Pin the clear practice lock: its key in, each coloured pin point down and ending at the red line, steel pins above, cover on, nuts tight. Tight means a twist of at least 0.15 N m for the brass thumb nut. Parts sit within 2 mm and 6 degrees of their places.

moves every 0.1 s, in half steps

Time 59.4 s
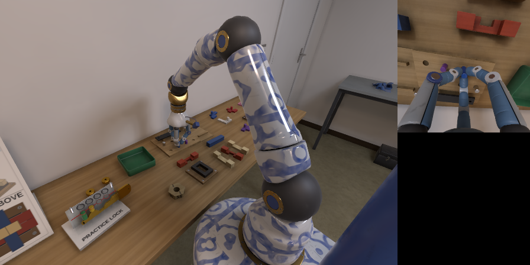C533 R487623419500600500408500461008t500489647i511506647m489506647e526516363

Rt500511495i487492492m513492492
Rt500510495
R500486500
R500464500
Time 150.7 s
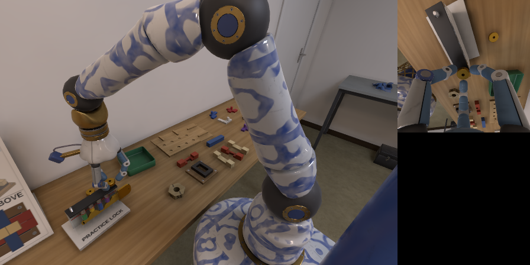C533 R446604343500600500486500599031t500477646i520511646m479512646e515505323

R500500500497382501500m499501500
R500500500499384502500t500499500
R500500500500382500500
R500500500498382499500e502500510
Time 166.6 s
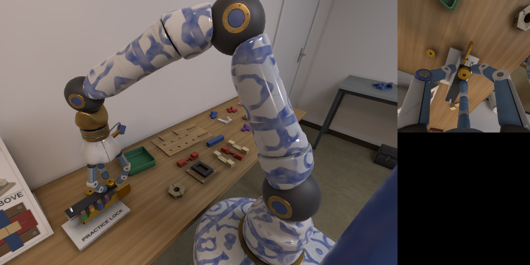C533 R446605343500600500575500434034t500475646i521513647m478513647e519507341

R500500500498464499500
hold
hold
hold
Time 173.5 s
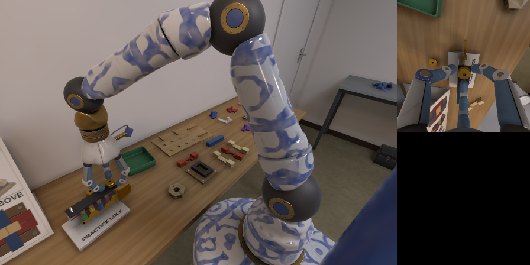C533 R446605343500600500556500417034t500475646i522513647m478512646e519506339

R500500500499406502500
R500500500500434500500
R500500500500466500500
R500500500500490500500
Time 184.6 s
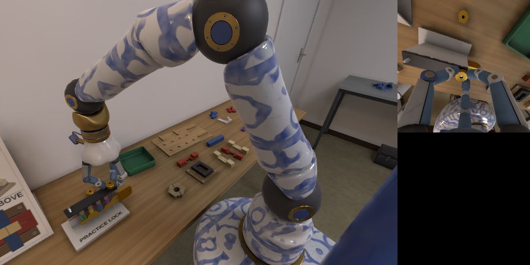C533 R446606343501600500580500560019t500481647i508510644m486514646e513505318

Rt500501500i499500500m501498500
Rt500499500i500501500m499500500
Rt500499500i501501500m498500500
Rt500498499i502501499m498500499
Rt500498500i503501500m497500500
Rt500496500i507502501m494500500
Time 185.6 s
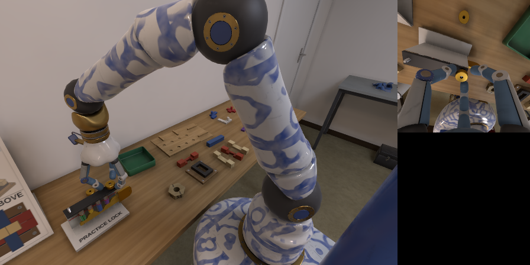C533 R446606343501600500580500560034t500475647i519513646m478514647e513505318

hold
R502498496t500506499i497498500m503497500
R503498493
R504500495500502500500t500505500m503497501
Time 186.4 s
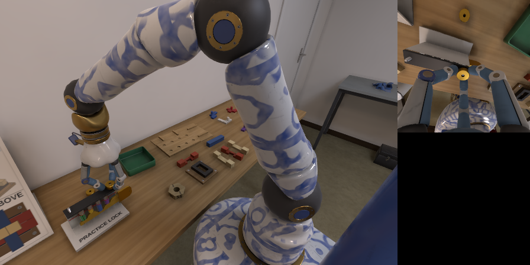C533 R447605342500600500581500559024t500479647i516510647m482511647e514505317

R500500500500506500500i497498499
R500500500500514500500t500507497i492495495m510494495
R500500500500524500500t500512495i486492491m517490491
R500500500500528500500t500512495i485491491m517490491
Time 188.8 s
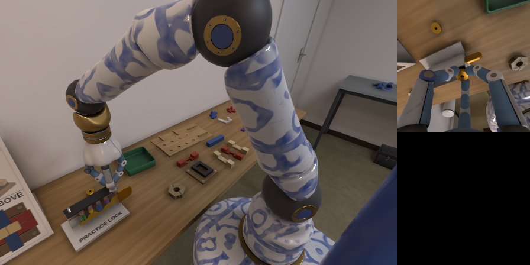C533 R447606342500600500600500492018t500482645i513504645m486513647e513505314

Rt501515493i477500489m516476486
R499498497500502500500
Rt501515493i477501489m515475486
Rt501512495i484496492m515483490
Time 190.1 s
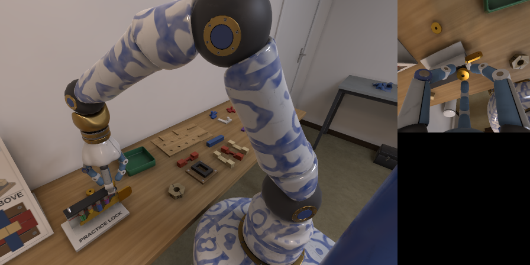C533 R447605342500600500600500491036t500474646i523511646m478515647e513505314

Rm499499500
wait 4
R501500498
hold
R500500500
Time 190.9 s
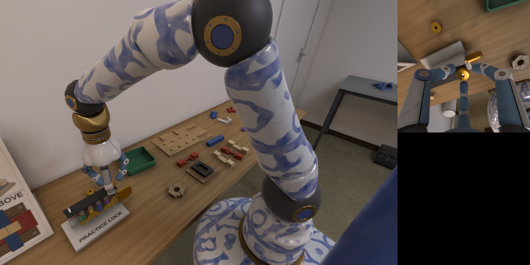C533 R447605342500600500600500491038t500473647i524513646m477514647e513505314

hold
hold
R500488500500484500500t500497500i502502501m498501500
R500476500500472500500t500495500i504503501m496502500
R498464504500480500500i504503500
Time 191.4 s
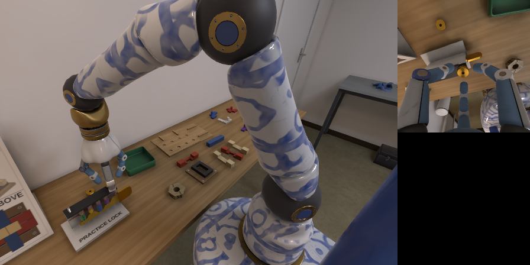C533 R447602342500600500600500503044t500469647i526515647m474515647e515505314

R498460508500486500500
R495470515498456499500
R493484521498422499500
R490492522500406500500
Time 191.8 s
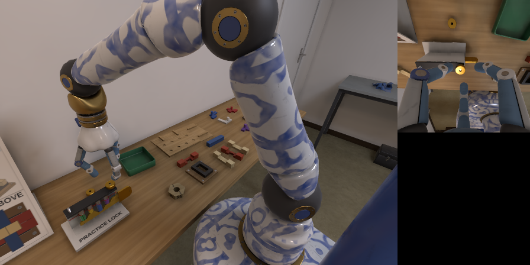C533 R446596345500600500590500544048t500468647i528516646m473516647e516504317

R490496522499400502500
R491498520497400501500
R489502519498400499500
R488504516500400500500
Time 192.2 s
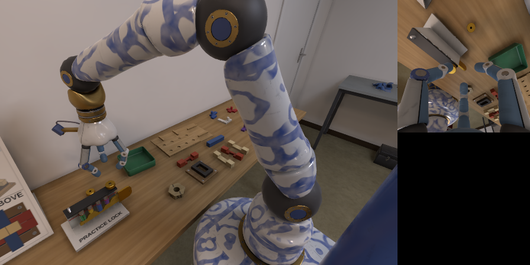C533 R443596349501600500534500594048t500468647i528516646m473516647e514505322

R487504514499400502500
R485506513497400501500e489508515
R485510513498400499500
R484510510500402500500
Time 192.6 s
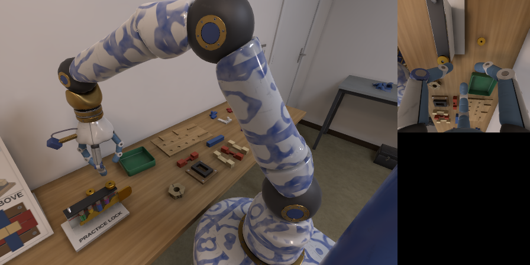C533 R440598352501600500460500592048t500468647i528516646m473516647e511507326

R485510508499402502500
R485512508499400502500
R483514508499400502500
R483514508498402499500
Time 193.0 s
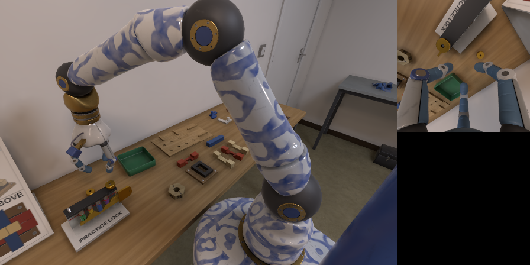C533 R436601354500600500408500539048t500468647i528516646m473516647e509509331

R484514506498400499500
R482516505499400502500
R483516503499400502500
R481518502500400500500
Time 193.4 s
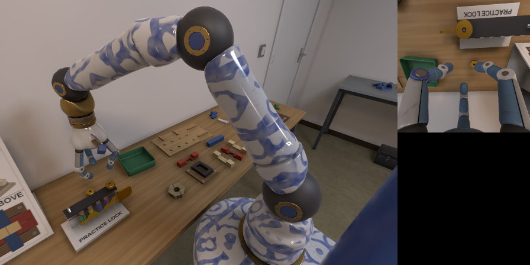C533 R432604355500600500407500464048t500468647i528516646m473516647e506513336

R479520501500402500500
R481524498497402501500
R480524495497400501500
R478526494499400502500
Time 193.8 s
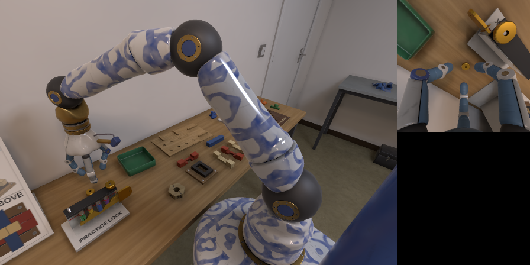C533 R428610355500600500457500409048t500468647i528516646m473516647e503518342

R477528494499402502500
R479530493500404500500
R479530493499410502500
R485532495499434502500
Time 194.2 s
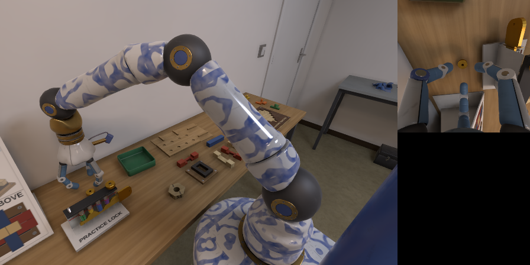C533 R423616353500600500525500403048t500468647i528516646m473516647e499524347

R492534498500462500500
R498522499500484500500
hold
hold
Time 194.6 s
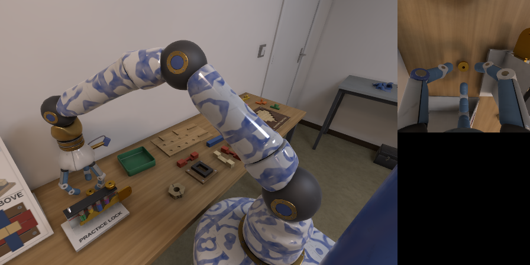C533 R422620353500600500536500407048t500468647i528516646m473516647e497527349

hold
hold
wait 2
R500510500
R500520500
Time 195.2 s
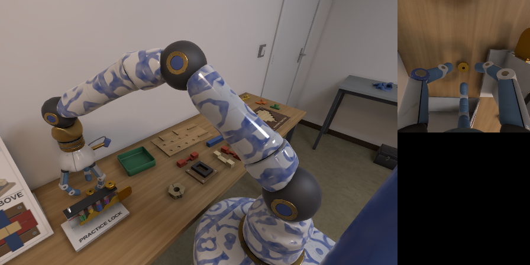C533 R422622353500600500536500407048t500468647i528516646m473516647e497527349

R499528502
R500530500
R500524500
R502516501
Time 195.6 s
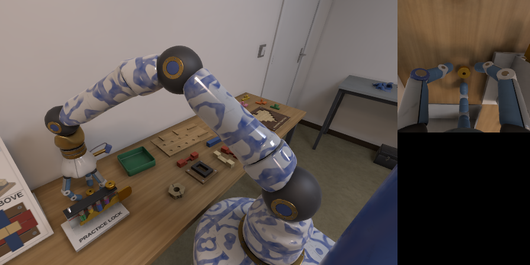C533 R422627353500600500536500407048t500468647i528516646m473516647e495530350

hold
hold
hold
R500500500t500505500i496498500m505497500
hold
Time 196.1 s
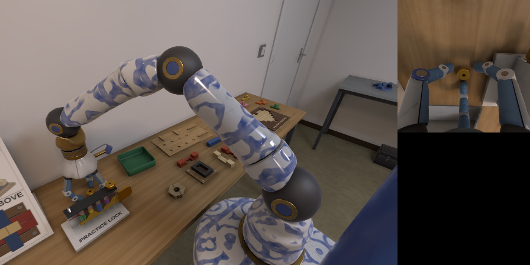C533 R422628353500600500536500407043t500471647i526515646m475515647e495530350

Rt500505500i496498500m505497500
Rt500505500i496498500m505497500
Rt500505500i496498500m505497500
Rt500505500i496498500m505497500
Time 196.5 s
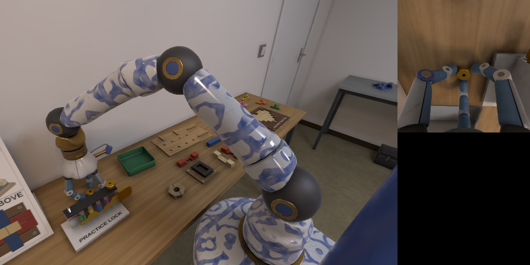C533 R422628353500600500536500407031t500477647i521513646m481511647e495530350

Rt500505500i496498500m505497500
Rt500505500i496498500m505497500
Rt500505500i496497500m505497500
Rt500500499i496497500m501499499
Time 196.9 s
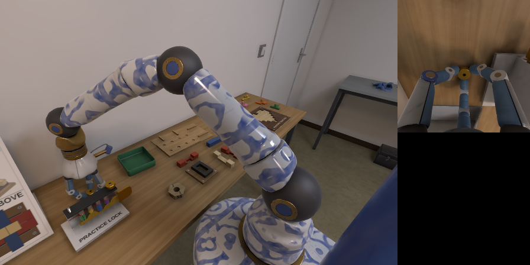C533 R422628353500600500536500407022t500481647i518511647m485510648e495530350

Rt500503499i497498499m504497498
Rt500508497i492496496m510493495
Rt500511496i490495495m513492494
hold
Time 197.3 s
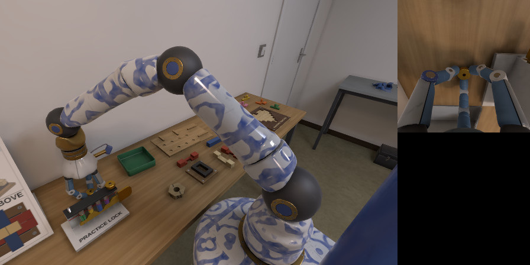C533 R422628353500600500536500407020t500482647i517510646m485509647e495530350

R500486500i491494495
R500466500
R501444494500494500500
R504428482500486500500
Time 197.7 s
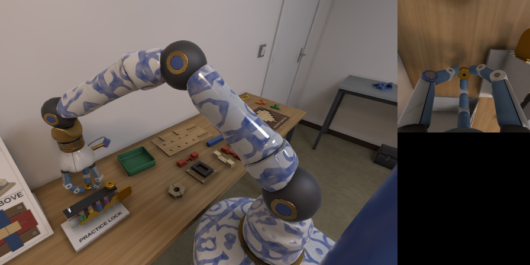C533 R422619352500600500539500408020t500482647i517510646m486509647e497527349

R507420466500474500500
R510420450500462500500
R514424436500452500500t500510495i489494494m513492492
R517430426498446499500t500512495i487493494m514491492
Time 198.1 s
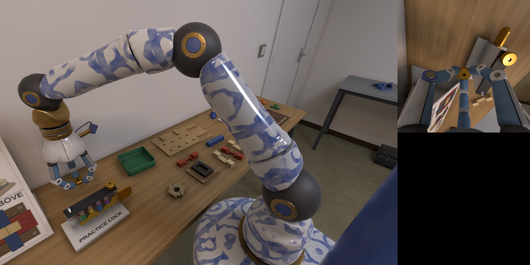C533 R425602340499600500566501424020t500482647i517510646m486509647e503519344

R516444419498440499500t500513494i486492493m515490491
R516462417498436499500
R516482428498444499500
R510502450500462500500
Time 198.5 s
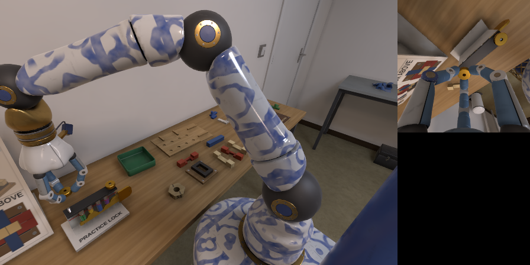C533 R429595323500600500591500459020t500483647i517510646m486509647e507514340

R505512471500478500500t500511495i488494494m513491492
R502508490498492499500t500509496i490495496m511492494
Re501500494
hold
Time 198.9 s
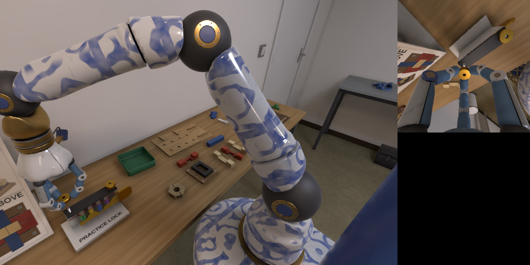C533 R429597321500600500594500465020t500482647i517510646m486509647e506514339

hold
hold
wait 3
R501518498
R502534496
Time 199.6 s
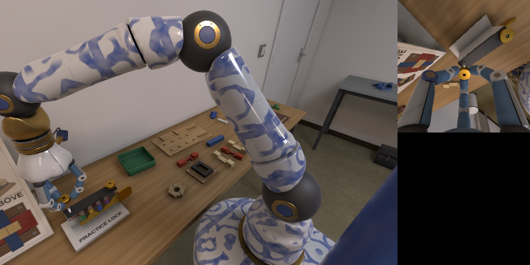C533 R429598321500600500594500465020t500482647i517510646m486509647e506514339

R501532498
R502522501
R502512501
hold
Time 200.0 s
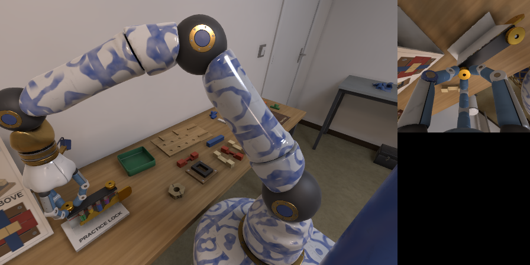C533 R429604321500600500594500465020t500482647i517510646m486509647e505516339

hold
hold
R500502500
R500506500
R500506500
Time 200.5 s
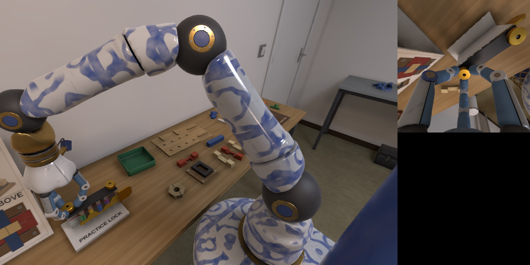C533 R429605321500600500594500465020t500482647i517510646m486509647e504516339

hold
Rt500510495i488494494m512492493
R501504498t500512494i487493493m513491492
Rt500513494i485492492m515490491
hold
R500502500500506500500
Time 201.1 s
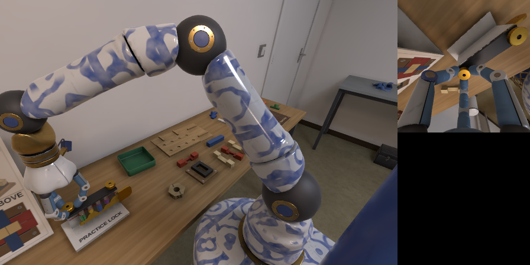C533 R429605321500600500593500464020t500482646i517510646m486508647e504516339

R500502500500536500500
R500502500501572498500
R500502500501598498500
R499502502501612498500
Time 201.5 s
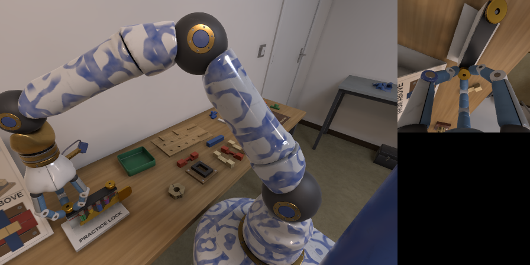C533 R429605321500600500559500419020t500482646i517509646m486509647e504515336

R499502502503618499500
R499502502502618501500
R499502502502620501500
R501502503501620498500
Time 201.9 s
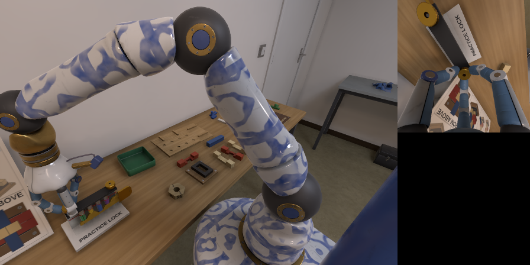C533 R429605321500600500473500404020t500482646i517510646m486509647e504513330

R501502503501618498500
R501502503502618501500
R501502503502620501500
R501502503500620500500m513489492
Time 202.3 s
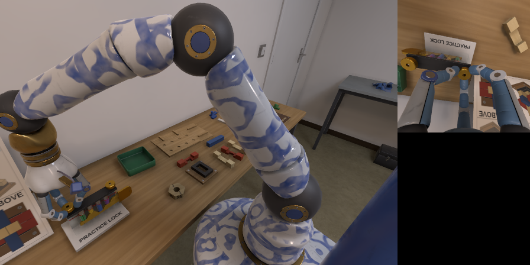C533 R429605322500600500408500461020t500482646i517510646m486509647e505512325

R502502501501618498500
R502502501501620498500
R502502501502620501500
R504502502502620501500
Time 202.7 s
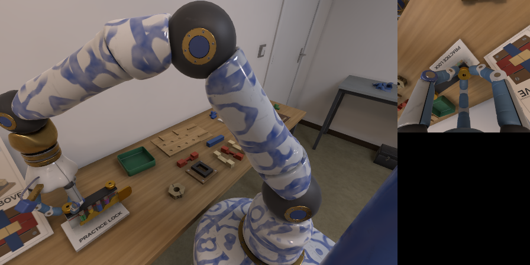C533 R430605321500600500412500548020t500482646i517510646m486508647e505511320

R502502501502618501500
R502502501501618498500
R502502501501620498500
R502502501502620501500
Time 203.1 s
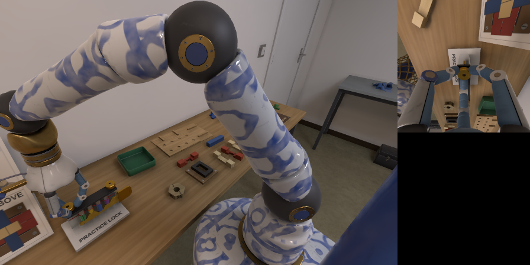C533 R430605321500600500471501596020t500482647i517509646m486508647e504511315

R502502501502620501500
R502502501503620499500
R500502500503618499500
R500502500502618501500
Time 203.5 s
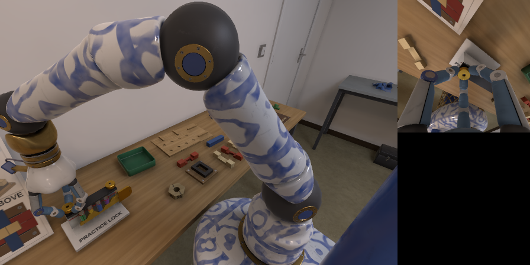C533 R430605321500600500566500575020t500482647i517509646m486508647e504512310

R500502500502616501500
R500502500501606498500
R500502500501564498500
R500502500500522500500
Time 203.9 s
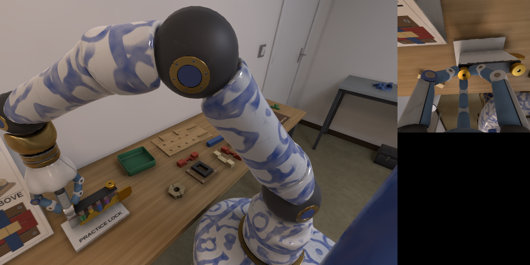C533 R430605321500600500597500524020t500482647i516510646m486508647e503513305

hold
hold
R502502501500498500500t500507497i493496497m507495496
R502502501500494500500t500499500i499500500m501500500
